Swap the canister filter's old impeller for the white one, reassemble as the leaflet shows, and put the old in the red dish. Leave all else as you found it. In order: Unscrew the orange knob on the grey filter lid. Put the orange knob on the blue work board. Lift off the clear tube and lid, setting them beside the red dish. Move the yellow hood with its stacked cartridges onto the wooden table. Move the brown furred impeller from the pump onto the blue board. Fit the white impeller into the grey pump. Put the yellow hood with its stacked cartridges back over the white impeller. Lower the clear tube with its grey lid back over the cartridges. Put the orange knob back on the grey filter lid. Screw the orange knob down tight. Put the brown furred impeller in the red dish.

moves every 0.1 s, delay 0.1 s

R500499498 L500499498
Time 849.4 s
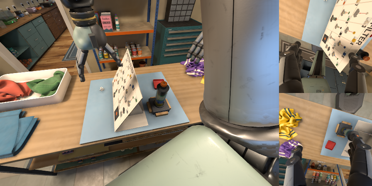C549 R574555359500600499414499450126t500425645i523574647m500574647r477574647e522478301 L465557334500600500586500551126t500576645i523426647m500426647r477426647e439484260

B500499496
B498497487
B497494475
L502499498 B495491462
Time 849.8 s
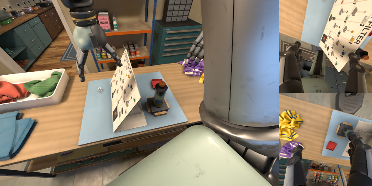C549 R574555359500600499414499450126t500425645i523574647m500574647r477574647e522478301 L465557334500600500586500551126t500576645i523426647m500426647r477426647e440484259

B494488450
R502500499 B492485441
B492483433
B491483428
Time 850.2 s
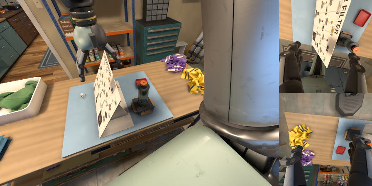C549 R574555359500600499413499450126t500425645i523574647m500574647r477574647e520478301 L465557334500600500586500551126t500576645i523426647m500426647r477426647e438484258

B490482425
B489482423
B490482424
B491483427
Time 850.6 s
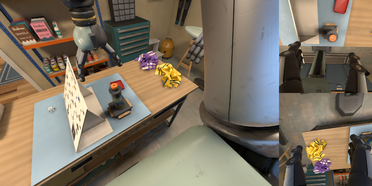C549 R574555359499600499414499450126t500425645i523574647m500574647r477574647e519478300 L465557334500600500586500551126t500576645i523426647m500426647r477426647e437484257

B492484434
B492486442
B494489453
B495491463
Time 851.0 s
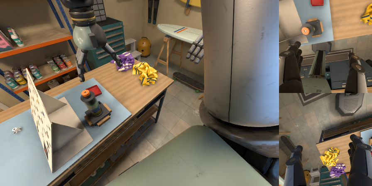C549 R573555359499600499414499450126t500425645i523574647m500574647r477574647e520478300 L464557334500600500586500551126t500576645i523426647m500426647r477426647e437484258

B497494476
B499497488
hold
hold
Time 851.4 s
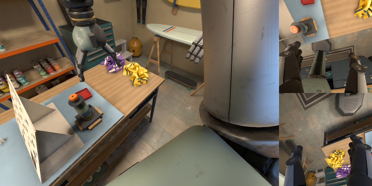C549 R573555359499600499414499450126t500425645i523574647m500574647r477574647e521478300 L464557334500600500586500551126t500576645i523426647m500426647r477426647e438484260

hold
hold
hold
Li500499500r500499500
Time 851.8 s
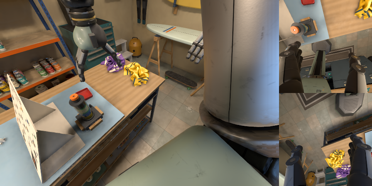C549 R574555359500600499414499450126t500425645i523574647m500574647r477574647e523478301 L465557334500600500586500551126t500576645i523426647m500426647r477426647e440484260

Li500493497r500493497
Li500486493r500486493
Li500482490r500482490
R499499498 Li500479487r500479487
